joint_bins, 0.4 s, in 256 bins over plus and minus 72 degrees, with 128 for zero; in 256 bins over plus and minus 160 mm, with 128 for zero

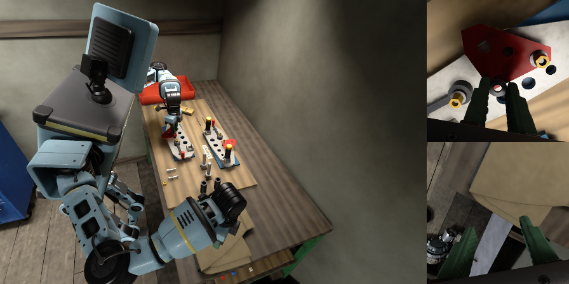R joints 108 61 -71 90 -91 106 -120, 509 -415 204, 0 0 -100, 52 86 0, 52. L joints 104 64 -86 140 -94 91 -129, 324 245 102, 0 0 -100, 42 91 0, 20. Torso joints 451. Base. Camera 401 -733 903, 11 74 -67, 99 -8 9

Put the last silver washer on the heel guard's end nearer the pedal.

128 128 128 128 128 128 128 122 125 128 126 128 124 126 128 3 128 128 128 128
